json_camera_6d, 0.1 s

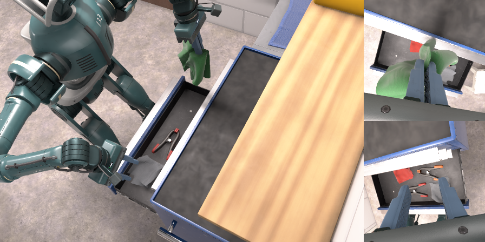R -150 140 1009, 50 30 81, -41 91 -8, 40. L 53 -221 1071, 29 58 76, -39 80 -46, 4. Base. Camera 1417, -12 -50 -86
{"right": {"position": [-0.150, 0.140, 1.009], "rotation": [0.762, 0.294, -0.577, -0.410, 0.909, -0.078], "gripper": 0.040}, "left": {"position": [0.053, -0.221, 1.071], "rotation": [0.871, 0.165, -0.462, -0.394, 0.796, -0.459], "gripper": 0.004}, "base": [0.000, 0.000, 0.000]}

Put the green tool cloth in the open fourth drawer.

{"right": {"position": [-0.150, 0.140, 1.009], "rotation": [0.761, 0.294, -0.578, -0.411, 0.908, -0.078], "gripper": 0.040}, "left": {"position": [0.032, -0.232, 1.087], "rotation": [0.886, 0.142, -0.440, -0.362, 0.807, -0.468], "gripper": 0.000}, "base": [0.000, 0.000, 0.000]}
